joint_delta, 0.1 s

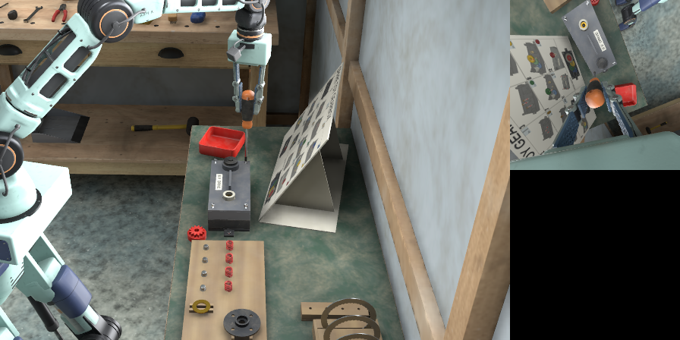R joints -37 41 10 58 -7 82 136, 479 413 240, -1 0 -100, -100 -1 1, 32. Torso joints 366. Base. Camera 799 -1054 1051, -16 81 -56, 98 22 3

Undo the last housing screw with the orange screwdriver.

R503502506508495491468468 B500500500
